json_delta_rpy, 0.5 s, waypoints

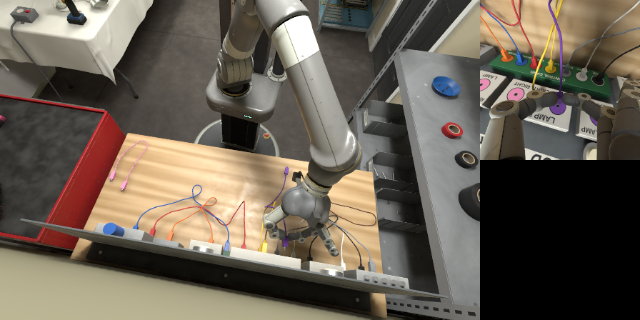R 618 321 1020, 52 -8 -85, -19 96 -21, 6, tips 0 -16 157, 30 117 164, 0 13 159, -30 125 157. Base. Camera 760 216 1666, -45 -11 -89, -30 95 3

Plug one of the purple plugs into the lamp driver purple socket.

{"arm": {"position": {"x": 12.1, "y": 1.7, "z": 0.0}, "grip": 0.00, "thumb": {"thumb_x": 0.0, "thumb_y": 20.0, "thumb_z": -13.5}, "index": {"index_x": 0.0, "index_y": 2.3, "index_z": -1.4}, "middle": {"middle_x": 0.0, "middle_y": -31.5, "middle_z": -24.4}, "ring": {"ring_x": 0.0, "ring_y": 0.9, "ring_z": -0.7}}, "base": {"forward": 0.1, "left": 0.0, "turn_left": 0.0}}
